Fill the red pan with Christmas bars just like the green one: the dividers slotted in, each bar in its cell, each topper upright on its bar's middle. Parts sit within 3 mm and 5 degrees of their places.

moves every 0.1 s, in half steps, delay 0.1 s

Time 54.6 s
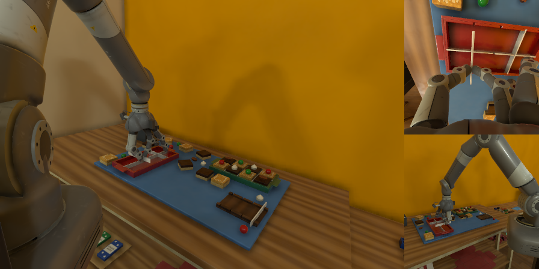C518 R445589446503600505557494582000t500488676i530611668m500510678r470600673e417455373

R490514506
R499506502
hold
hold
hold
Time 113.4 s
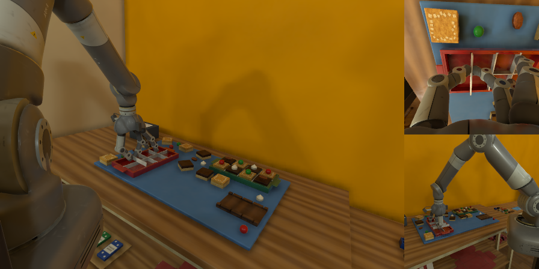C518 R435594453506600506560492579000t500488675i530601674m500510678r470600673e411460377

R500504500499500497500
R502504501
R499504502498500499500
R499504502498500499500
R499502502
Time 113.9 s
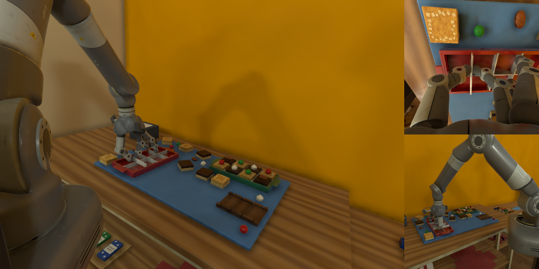C518 R435595453508600505560492580000t500488675i530601674m500510678r470600673e410461378

R497502501
hold
hold
hold
hold
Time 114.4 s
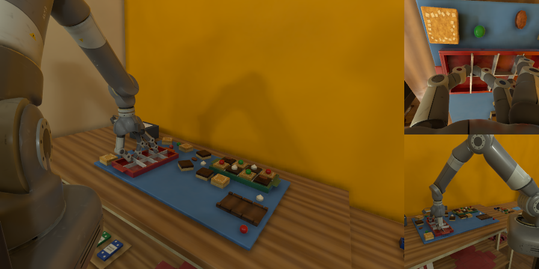C518 R435595453508600505560491579000t500488675i530601674m500510678r470600673e410461378

hold
R498504499
R497508501
R497508501
R500506500
R500504500
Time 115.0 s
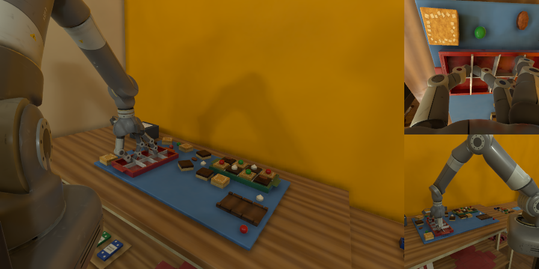C518 R434597453508600505560492579000t500488675i530601674m500510678r470600673e409462378

hold
hold
Rt500503499m500494498
Rt500501500m500498500
Rt500499500m500501500
Rt500498500m500502500
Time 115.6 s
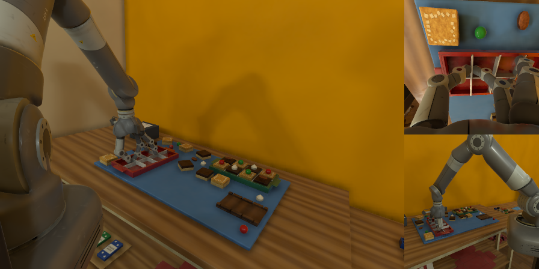C518 R434597453508600505560492580000t500488675i530601674m500511678r470600673e410462378

Rt500496500m500503499
Rt500495500m500503499
hold
Rt500496500m500502500
hold
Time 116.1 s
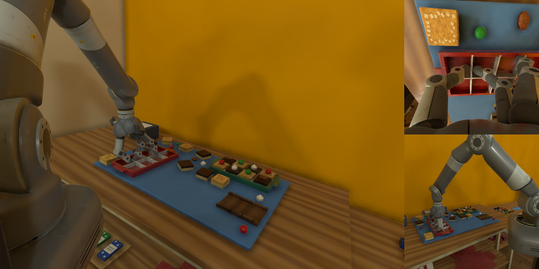C518 R434597453508600505560491579008t500484675i530601674m500515677r470600673e409462378

hold
Rt500498501
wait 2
R500486500t500487501i500512493m500510500r500512493
R496468500t500477501i500516490m500518501r500515491
R481454501499500502500t500475500i500515490m500523500r500515490
R462452502t500484500i500510492m500517500r500512492
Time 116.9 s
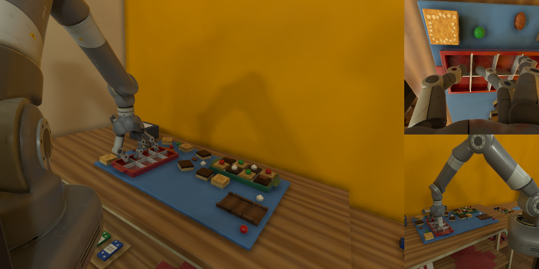C518 R433592453507600505560492579035t500469676i530613667m500527678r470612667e409459375

R437466506498500503500t500493500i500508493r500509493
R416484506497500505500t500498500i500507494r500507495e468504491
R419500505497500505500e469512498
R434510504497498505500r500505496e477514503
R459518504i500501499
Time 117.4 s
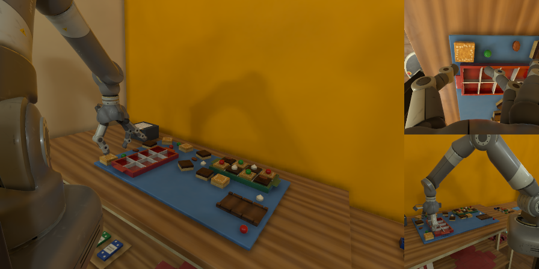C518 R414587454503600503560496580059t500458676i530624658m500540678r470622660e402460373

R480522503r500502498
R493516501
R498506499
hold
R500500500
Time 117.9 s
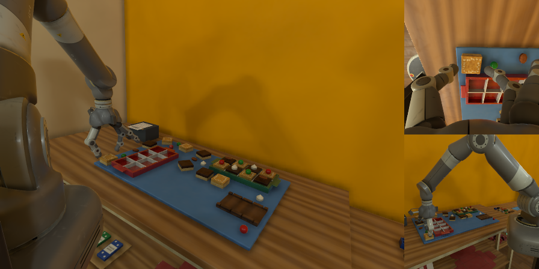C518 R410590455503600502560497580059t500458676i530624657m500540678r470624657e401462374

hold
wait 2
R504508500
R507514499
R505518498
R503518499
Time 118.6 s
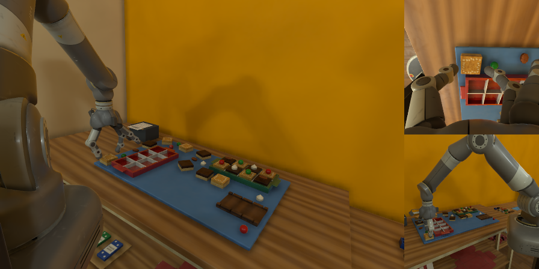C518 R411592455502600502560497580059t500458676i530625657m500540678r470624657e401463375

R500514500
R500510500
R500506500
R502504501
hold
